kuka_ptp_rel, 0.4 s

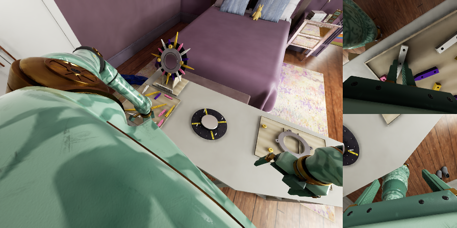R joints 78 40 -97 114 -136 96 -133, 382 -154 257, 0 0 -100, 0 -100 0, 110. L joints 45 69 -109 92 63 -36 30, 233 440 20, 0 0 -100, 45 89 0, 13. Torso joints 448. Base. Head 48 57. Camera 81 52 737, 36 40 -84, 74 -67 0

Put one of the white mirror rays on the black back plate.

L: PTP_REL {A1 1.91, A2 2.99, A3 0.46, A4 4.86, A5 0.58, A6 -3.41, A7 -0.61}
L: GRIP(0.0)
